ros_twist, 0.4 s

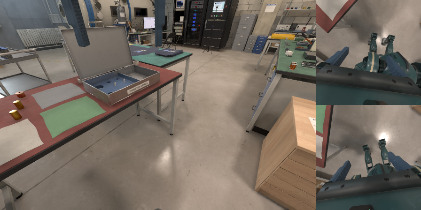R 348 60 398, 0 0 -100, 0 -100 0, 110. L 228 269 442, 0 0 -100, 0 -100 0, 110. Base. Head 0 34. Camera 118 0 425, 83 0 -56, 0 -100 0

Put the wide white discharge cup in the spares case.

right_twist: {linear: {x: 0.000, y: 0.000, z: 0.000}, angular: {x: 0.00, y: 0.00, z: 0.00}}
right_gripper: {position: 0.110}
left_twist: {linear: {x: 0.000, y: 0.000, z: 0.000}, angular: {x: 0.00, y: 0.00, z: 0.00}}
left_gripper: {position: 0.110}
cmd_vel: {linear: {x: 0.220, y: -0.153}, angular: {z: 0.531}}
head: {pan: 0.00, tilt: 0.00}
